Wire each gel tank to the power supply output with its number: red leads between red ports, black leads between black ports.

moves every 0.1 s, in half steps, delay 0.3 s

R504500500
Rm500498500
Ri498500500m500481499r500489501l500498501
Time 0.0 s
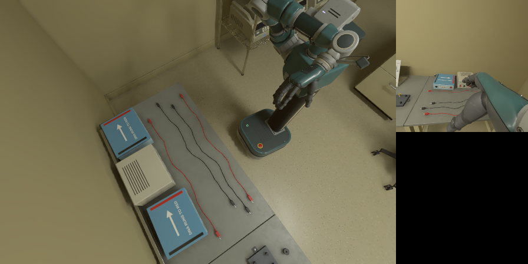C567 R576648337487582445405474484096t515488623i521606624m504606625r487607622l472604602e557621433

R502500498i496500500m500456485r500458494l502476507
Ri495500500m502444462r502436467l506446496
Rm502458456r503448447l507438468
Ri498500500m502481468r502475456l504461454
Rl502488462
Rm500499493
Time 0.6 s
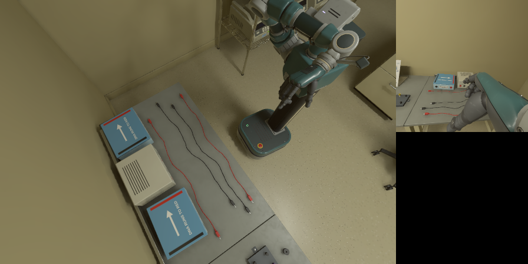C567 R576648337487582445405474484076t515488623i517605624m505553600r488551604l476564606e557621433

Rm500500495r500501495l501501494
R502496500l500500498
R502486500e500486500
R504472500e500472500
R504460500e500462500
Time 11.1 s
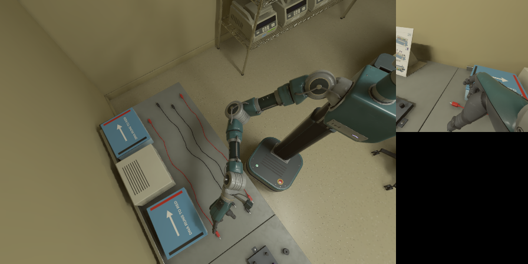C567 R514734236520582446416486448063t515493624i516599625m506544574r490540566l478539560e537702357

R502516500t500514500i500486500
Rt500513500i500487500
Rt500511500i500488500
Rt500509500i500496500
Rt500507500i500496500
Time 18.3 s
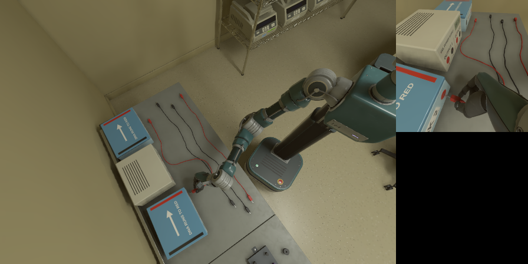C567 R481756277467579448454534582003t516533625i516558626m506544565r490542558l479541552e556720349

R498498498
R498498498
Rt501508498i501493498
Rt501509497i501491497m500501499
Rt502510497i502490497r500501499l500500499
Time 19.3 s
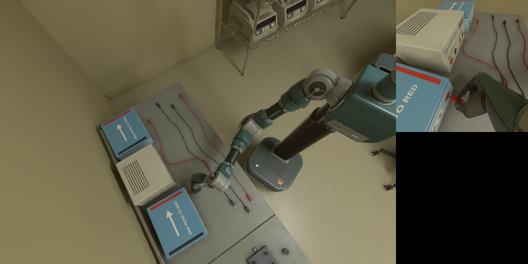C567 R479756275468579449454534582002t515533624i516558626m506545564r490543557l478541552e554719347

R490500497470500484500l500501499
R496498496492500497500
R497494492519500512500i505474488e488488483
R498494486532500520500e485482470
R498494486534500520500
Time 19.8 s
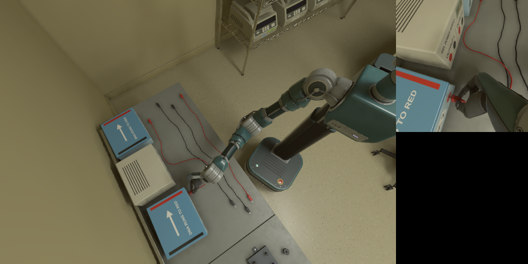C567 R478757275476570433460556573001t515534624i516557625m506545563r490543556l478541551e555720350

R498494486534500520500
R498494486534500522500
R498494486534500522500
R496494485530500520500t506524490
R493496491507500507500
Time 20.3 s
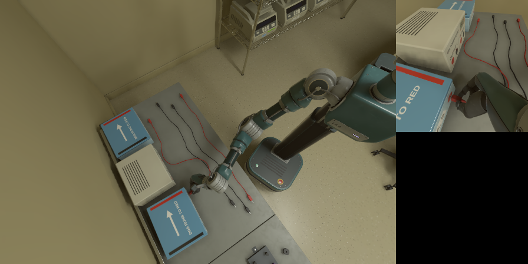C567 R477757274467581452454531583001t514535624i516558626m506545563r490543556l478542551e553717343

R490498499481500492500
R490500503466500482500
R490500503464498482500
R492502499464498482500e495506530
R492502497464500482500t507526490
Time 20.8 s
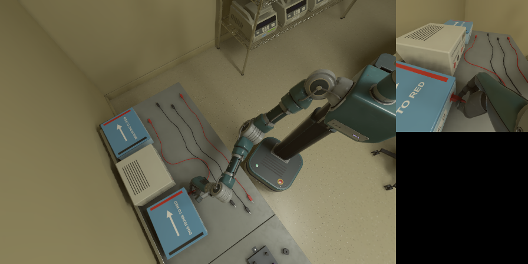C567 R477756273460584462453516587001t515535624i516558626m506545563r490543556l478542551e553716339

R490504497464500482500
R491502495468500484500
R491500491490500497500
R493496489515500510500
R493496487517500512500t504527489
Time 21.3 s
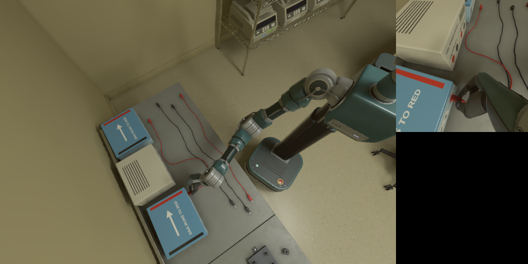C567 R476757274474573437459550576001t514534624i516557625m506545563r490543556l478542551e553718347

hold
hold
hold
R499498494
R504498498
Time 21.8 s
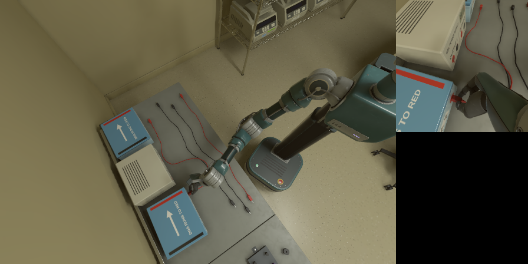C567 R476756274473575439458547577001t513534624i516557625m506545563r490543556l478542551e553718346

R506500499
R506500499t503520493i504480492
R504498496t500507498i501493498
R500498496t499500500i499501500
Rt498499500
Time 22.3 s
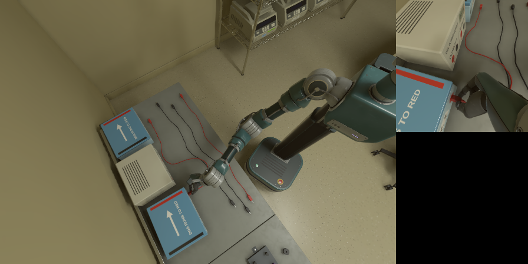C567 R476757274473574439458548577001t514534624i516557625m506545563r490543556l478542551e554719347

R502498498t499498500i499501500
Rt500497499i499501499
R508496501t500494500i498506499m500500502r500499501l500499501
R510486503t501492500i499511499m500499505r500497503
R513476506i499511499m500499504r500498506l501498505
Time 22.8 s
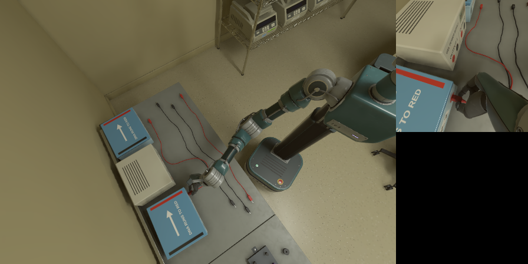C567 R476757274473574439458548577004t514532624i516560626m506545563r490543556l478542551e554719347

R521466512i500505500m500499507r500498506l501499503
R526464515r500500503l501499506e498502520
R519474510m500500506r500500502
Ri500499500m500500502r500500502l500499504
Ri500499500m500500502l500500502
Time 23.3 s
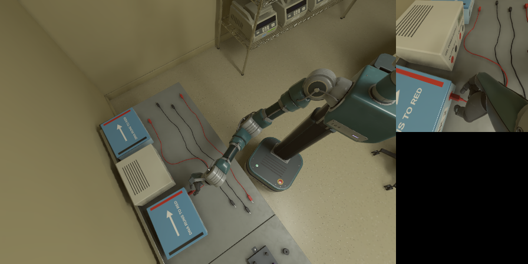C567 R479752275472574439458548577018t514524624i515571625m506544568r490540561l478540554e554719349

Rr500500502l500500501
R506498501500496500500r500500502
R520498498500484504500
R532498498501472510500
R541498497501464512500
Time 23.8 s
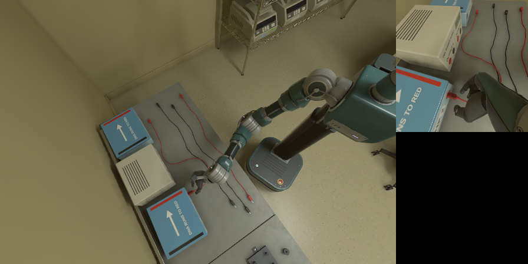C567 R481749276472574439458548577017t514524624i515570625m507543574r490540564l478539559e554720351

R541496497501462512500
R539498496499464512500
R539498496499464512500e502498551
R541498497501464512500e498494550
R541498497501464512500
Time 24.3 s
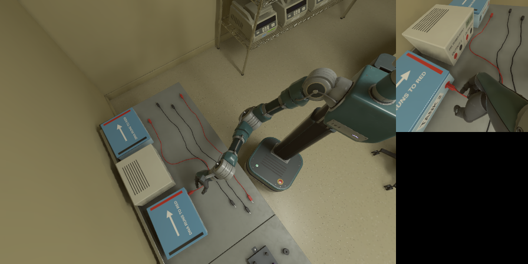C567 R489749275482573434436543564017t514524624i515570625m507543574r490540566l478539559e556722360

R539498494499464512500
R539496494499462512500
R539496496499462512500
R539498496499464512500
R539498496500464514500
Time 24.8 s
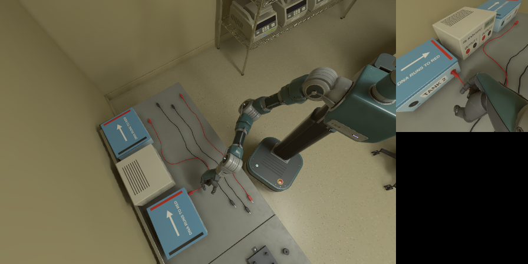C567 R499748274497572430415534539017t514524624i515570625m507543574r490540566l478539559e557721372

R541498495501464512500e486478535
R539496494499464512500
R539496494499464512500
R541496495501462512500
R539496494501462512500
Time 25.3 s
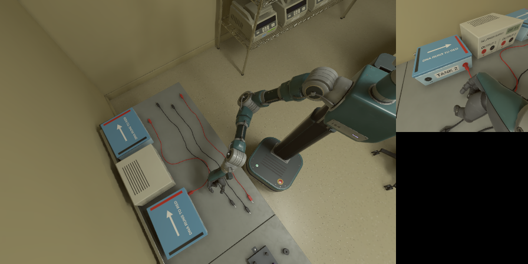C567 R510748272511573432403523508017t514524624i515570625m507543574r490540566l478539559e555717382

R539496494499464512500
R539496494499464512500
R541496495501464512500
R539496494501464512500
R535496496499468510500
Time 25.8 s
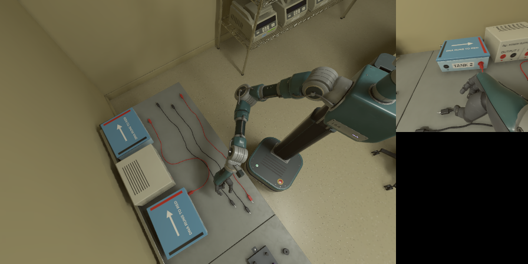C567 R520747271525575438404511475017t514524624i515570625m507543574r490540566l478539559e551711388

R529498497499474508500e475472505
R523498497499480506500
R516496498500486504500
R510498499
R504498500500498502500
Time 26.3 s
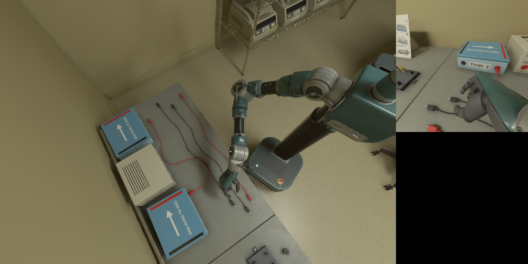C567 R529747269534578447415502448017t514524624i515570625m507543574r490540566l478539559e546705390

hold
hold
R492526479
R484554462500498500500
R484564460
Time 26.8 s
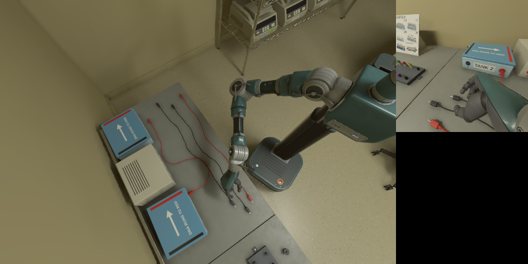C567 R531747269535579450418500442017t514524624i515570625m507543574r490540566l478539559e544703390

R487556472500498500500
R493544487
R498534498
R504526500
R504518500
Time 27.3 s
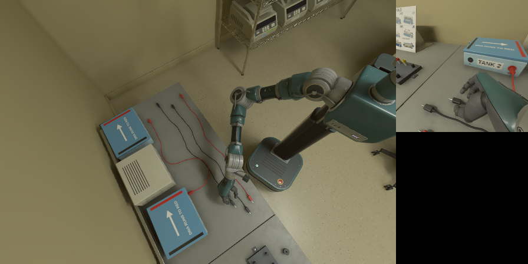C567 R528759262537579450419501441017t514524624i515570625m507543574r490540566l478539559e545709381

hold
Rt500501500
Rt500505499i500496499m500500499r500501499
Rt501509498i501492498m500500497r500500497l501500497
Rt501510498i501491498
